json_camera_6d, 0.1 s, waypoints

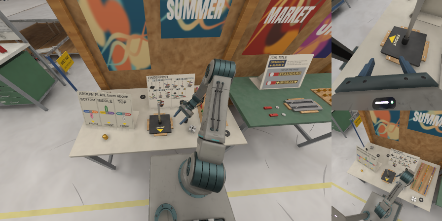R 96 70 867, -61 72 32, -53 -67 52, 71. Base. Camera 833, 0 -61 -80
{"arm": {"position": [0.096, 0.070, 0.867], "rotation": [-0.588, -0.148, -0.795, -0.529, -0.674, 0.516], "gripper": 0.071}, "base": [0.000, 0.000, 0.000]}

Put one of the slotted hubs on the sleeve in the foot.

{"arm": {"position": [0.172, 0.081, 0.855], "rotation": [-0.384, 0.019, -0.923, -0.832, -0.440, 0.337], "gripper": 0.075}, "base": [0.000, 0.000, 0.000]}
